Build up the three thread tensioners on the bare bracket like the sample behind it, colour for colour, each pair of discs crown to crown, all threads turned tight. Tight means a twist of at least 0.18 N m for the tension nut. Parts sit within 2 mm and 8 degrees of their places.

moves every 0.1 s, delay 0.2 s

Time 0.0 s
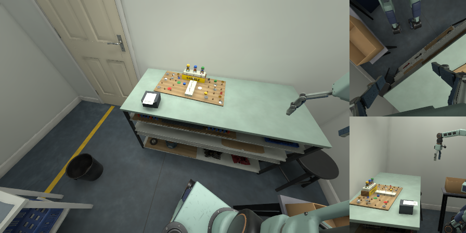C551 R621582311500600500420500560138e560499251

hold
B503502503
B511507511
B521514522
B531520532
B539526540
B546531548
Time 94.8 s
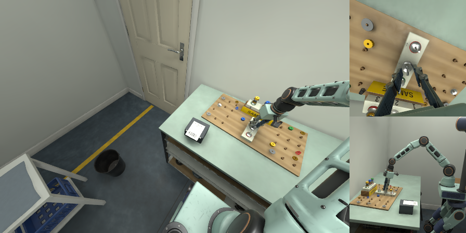C551 R625648356502599517400500508040e596528279

hold
R497493505500499500500
R492486511
R484486522500497500500
R477491533500495500500
R473496538500494500500
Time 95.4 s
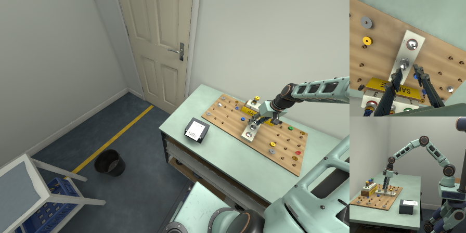C551 R622644359502598517400500507041e594527279

R472498539500494500500
R473499539501494500500
R473501539501494500500
R473502538500494500500
R473503538500494500500
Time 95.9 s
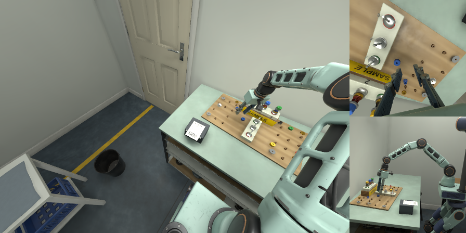C551 R608642380499598517400500495041e589533291

R474504538501494500500
R474506538501494500500
R473508538501494500500
R474510536501495500500
R481512527501496500500
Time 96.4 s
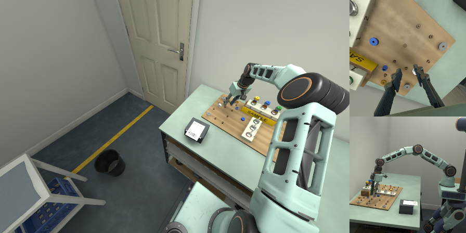C551 R593644401497599517401500484041e582546305

R488513518501497500500
R495510509
R499505503
R501502501
hold
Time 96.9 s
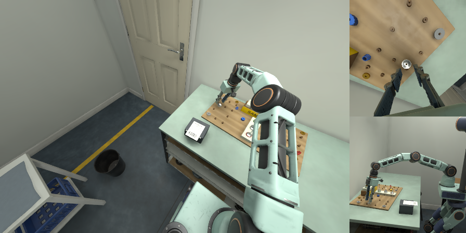C551 R585650411496598517402500478041e575561315

R500500500
hold
hold
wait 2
R500506499
R500511499500500499500
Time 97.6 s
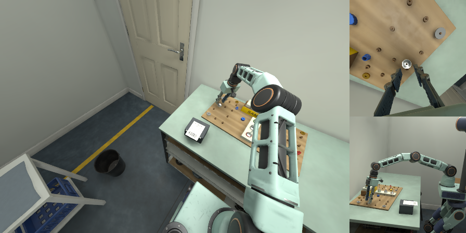C551 R585650412496598518402500478041e575561315

R500512499
R499509500
R500506500
R500503500
hold
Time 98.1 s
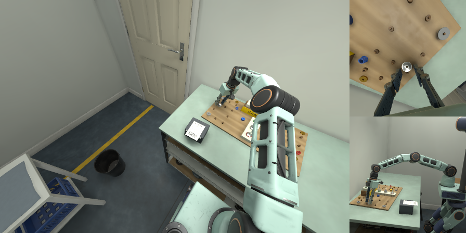C551 R585655411497598518402501478041e575563315

R500500500500500500486
hold
hold
hold
hold
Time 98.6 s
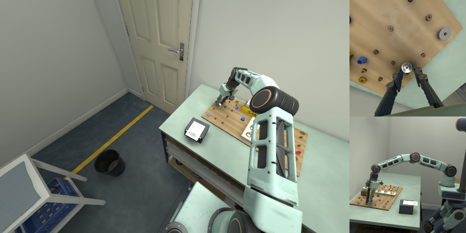C551 R585656411497598518402501478031e575563315

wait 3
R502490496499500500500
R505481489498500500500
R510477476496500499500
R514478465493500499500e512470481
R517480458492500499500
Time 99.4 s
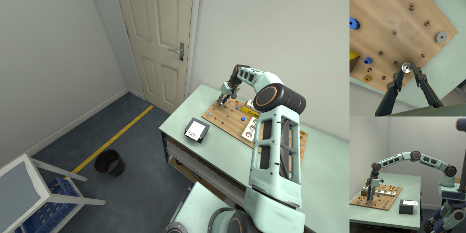C551 R587650408497599516402501478031e576559314

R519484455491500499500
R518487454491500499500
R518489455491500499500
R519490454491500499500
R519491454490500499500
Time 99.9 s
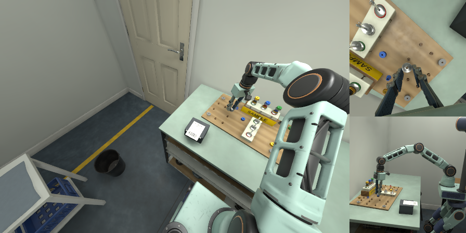C551 R596641384500600502402501479031e582542303

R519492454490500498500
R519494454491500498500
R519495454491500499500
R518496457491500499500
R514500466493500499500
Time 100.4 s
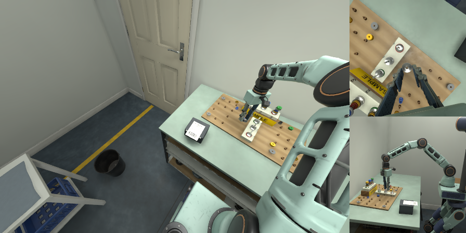C551 R607637359504599486402501479031e585532293

R510503475495500499500
R506503487497500499500
R502503496
hold
hold
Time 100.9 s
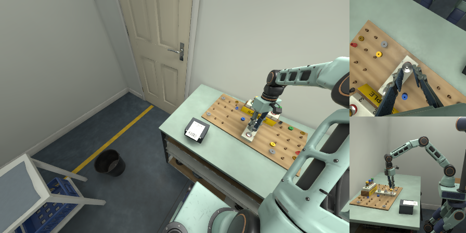C551 R613637345505597477402500479031e586528288

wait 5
R500501500
R500502500
R500504500500500499500
R500505500
R500505500
